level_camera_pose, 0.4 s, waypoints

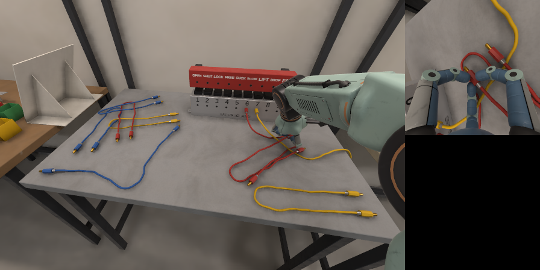R 337 419 474, 41 86 30, -69 51 -51, 13, tips 0 -14 130, 14 7 132, -13 6 132. Base. Camera 1318, 0 66 75, 100 0 0
R584605369541586530431551449013t500500500i500500500m500500500 B500500500

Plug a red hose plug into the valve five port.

R584604369541586530430551449001t500502499i493497496m507498496
